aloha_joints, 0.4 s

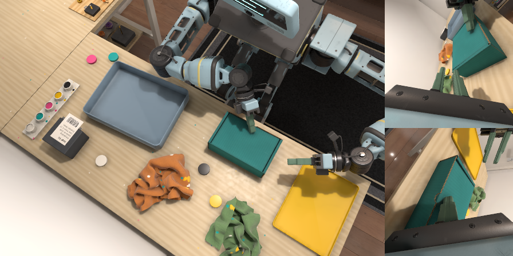R joints 120 5 -78 113 -131 75 -35, 461 163 86, 47 57 -67, 40 53 74, 0. L joints 112 91 -78 110 -18 43 -153, 515 337 128, 48 -85 -23, -34 6 -94, 19. Torso joints 253. Base. Camera 889 240 1124, -28 -24 -93, -54 84 -5
[1.956, 1.582, -1.363, 1.913, -0.317, 0.744, -2.668, 0.18, 2.091, 0.086, -1.363, 1.967, -2.290, 1.315, -0.604, 0.00, 0.253, 0.000, 0.000, 0.000]

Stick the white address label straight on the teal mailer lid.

[1.968, 1.569, -1.336, 1.926, -0.425, 0.743, -2.456, 0.00, 2.128, 0.200, -1.270, 1.986, -2.214, 1.331, -0.627, 0.00, 0.253, 0.000, 0.000, 0.000]
